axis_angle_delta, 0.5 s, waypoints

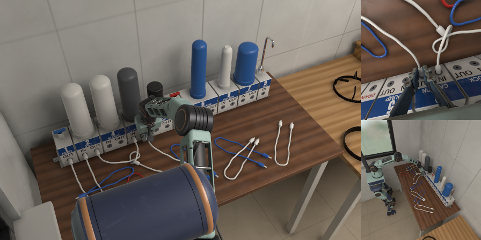R 712 -84 55, 32 0 -95, -1 100 0, 14. Base. Camera -308 193 1298, 62 -27 -74, -40 -92 -1

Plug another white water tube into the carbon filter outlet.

position: 2.0 0.1 0.4; rotation: 0.02 -1.00 -0.09 1.2; gripper: 0.0
base: 0.0 0.0 0.0
